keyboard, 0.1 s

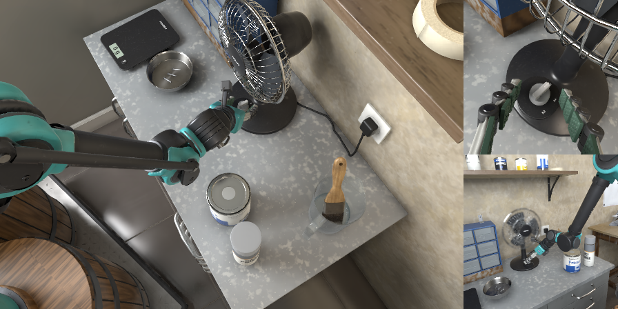R -2 921 552, 29 69 66, 91 0 -40, 58. Camera 987, -3 92 40, 100 3 0

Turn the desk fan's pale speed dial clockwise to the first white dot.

> w1
